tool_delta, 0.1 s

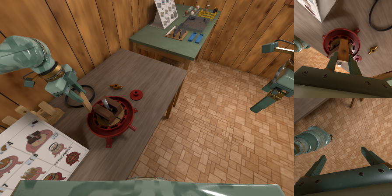R 376 307 234, -1 100 1, 72 0 69, 110. L -273 385 304, 24 97 4, -9 -1 100, 33. Base. Camera 630, 0 80 60, 100 0 0

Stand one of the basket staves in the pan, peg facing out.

R500500500 L501500500500500500467
